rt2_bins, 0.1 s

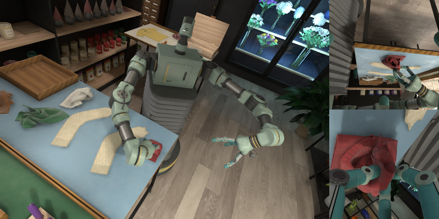R 496 -150 62, -66 40 -64, -54 33 77, 8, tips 0 -14 144, 9 6 144, -10 7 144. L 564 208 147, -22 -57 -79, 95 6 -30, 142, tips 0 82 147, 71 -41 146, -71 -41 147. Base. Camera 1064 -312 857, -72 22 -66, 11 97 21

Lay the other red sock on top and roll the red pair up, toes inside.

0 129 127 126 126 124 128 255 128 128 128 128 128 128 128 128 128 128 128 128 128 128 128 0 128 128 128 128 128 128 128 128 128 128 128 128
